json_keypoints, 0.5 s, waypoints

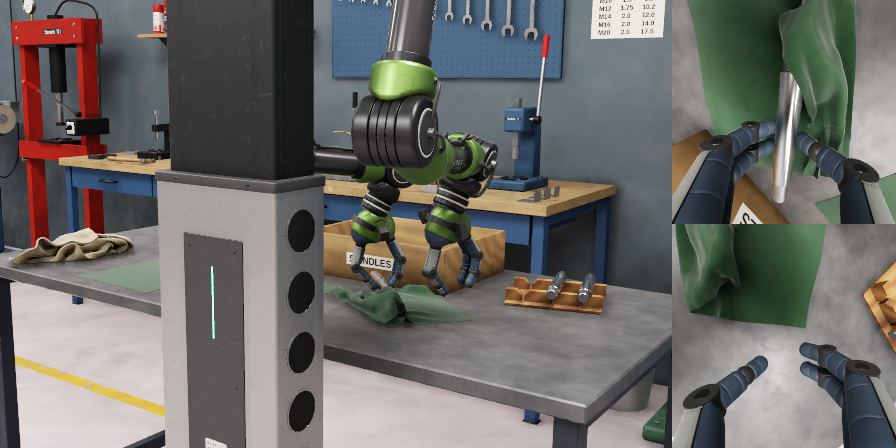R 276 -163 87, 28 0 -96, 89 -36 26, 34, tips 0 -26 145, 12 25 147, -12 25 147. L 345 40 45, 14 -13 -98, -71 68 -19, 18, tips 0 20 144, 12 -15 146, -12 -15 146. Base. Camera -1058 -889 458, 79 59 -17, 60 -80 0
{"right": {"points": [242.5, -163.0, 201.8, 251.8, -153.3, 79.6, 300.2, -172.9, 93.7], "thumb": [0.0, -26.3, 145.1], "index": [11.5, 25.1, 146.7], "middle": [-11.5, 24.6, 146.6]}, "left": {"points": [328.2, 55.7, 163.0, 331.3, 52.4, 41.7, 358.0, 26.8, 48.9], "thumb": [0.0, 19.6, 143.7], "index": [11.5, -15.1, 146.1], "middle": [-11.5, -15.2, 146.2]}, "base": [0.0, 0.0, 0.000]}

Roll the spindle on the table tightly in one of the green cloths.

{"right": {"points": [242.2, -162.9, 201.9, 251.5, -153.1, 79.6, 300.0, -172.8, 93.8], "thumb": [0.0, -26.4, 145.1], "index": [11.5, 25.3, 146.7], "middle": [-11.5, 24.8, 146.5]}, "left": {"points": [338.1, 65.6, 184.9, 352.9, 55.1, 65.7, 371.0, 41.9, 71.3], "thumb": [0.0, -7.5, 129.8], "index": [11.5, 7.5, 135.4], "middle": [-11.5, 7.4, 135.6]}, "base": [0.1, -0.1, 0.000]}
